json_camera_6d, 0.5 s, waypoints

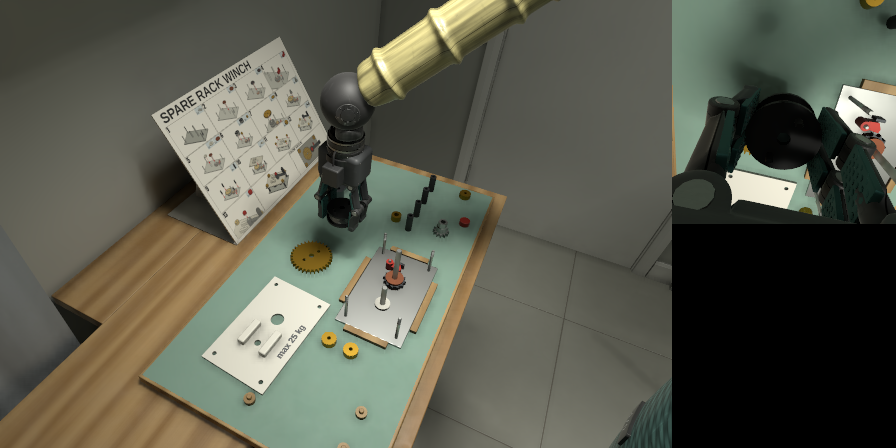R 12 -25 875, -3 72 70, 84 39 -37, 54. Camera 701, 2 -72 -69
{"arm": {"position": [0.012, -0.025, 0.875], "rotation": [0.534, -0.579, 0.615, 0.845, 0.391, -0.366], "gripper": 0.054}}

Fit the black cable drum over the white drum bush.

{"arm": {"position": [0.077, 0.045, 0.767], "rotation": [0.185, -0.675, 0.714, 0.983, 0.145, -0.117], "gripper": 0.045}}
